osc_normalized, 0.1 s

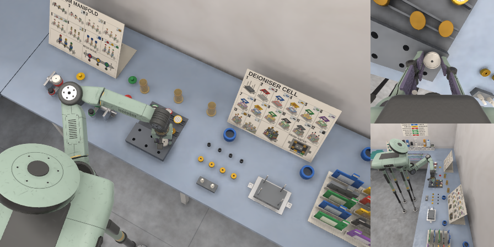R 542 -226 53, 0 0 -100, 17 -99 0, 38. Base. Camera -63 -516 1771, 38 12 -92, 25 -97 -2

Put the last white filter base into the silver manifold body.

[0.014, 0.033, 0.096, 0.000, 0.000, 0.000, 0.46, 0.000, 0.000, 0.000]
